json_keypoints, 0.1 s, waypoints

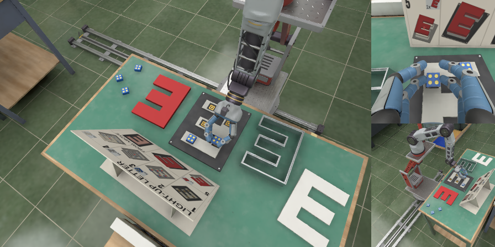R 706 63 61, 77 0 -64, 0 -100 0, 23, tips 18 -19 147, 18 20 147, -18 21 147, -18 -21 147. Base. Camera 994 173 801, -35 -29 -89, -52 85 -7
{"arm": {"points": [613.7, 63.4, 137.1, 706.4, 84.8, 60.8, 706.2, 41.8, 60.7], "thumb": [18.4, -19.4, 146.7], "index": [18.4, 19.6, 146.7], "middle": [-18.4, 20.7, 146.9], "ring": [-18.4, -20.7, 146.7]}, "base": [0.0, 0.0, 0.000]}

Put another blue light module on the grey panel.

{"arm": {"points": [613.4, 63.3, 136.9, 706.1, 84.9, 60.6, 706.0, 41.5, 60.5], "thumb": [18.4, -19.8, 146.5], "index": [18.4, 19.9, 146.8], "middle": [-18.4, 9.8, 143.8], "ring": [-18.4, -9.7, 143.6]}}
